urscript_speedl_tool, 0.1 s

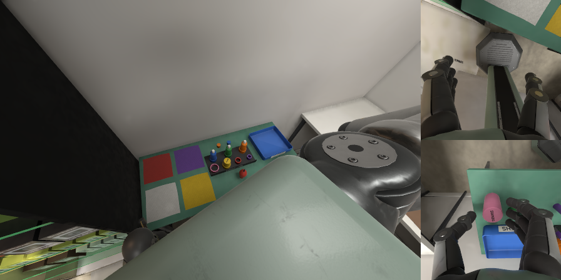R 498 743 385, -5 99 13, -92 0 -40, 55, tips 0 -37 145, 23 35 146, 0 36 146, -23 36 146. L -185 703 3, 0 100 0, 83 0 55, 126, tips 0 76 145, 23 -74 147, 0 -74 147, -23 -74 147. Base. Camera 805, 0 82 58, 100 1 0

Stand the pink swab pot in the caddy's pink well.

speedl(in_tool([-0.002, 0.008, 0.009, 0.00, 0.00, 0.00]), a=5) # right
rq_move(142) # right
set_thumb([0.000, 0.000, 0.000]) # right
set_index([0.000, 0.000, 0.000]) # right
set_middle([0.000, 0.000, 0.000]) # right
set_ring([0.000, 0.000, 0.000]) # right
speedl(in_tool([0.000, 0.000, 0.000, 0.00, 0.00, 0.00]), a=5) # left
rq_move(0) # left
set_thumb([0.000, 0.000, 0.000]) # left
set_index([0.000, 0.000, 0.000]) # left
set_middle([0.000, 0.000, 0.000]) # left
set_ring([0.000, 0.000, 0.000]) # left
set_base([0.000, 0.000, 0.00])
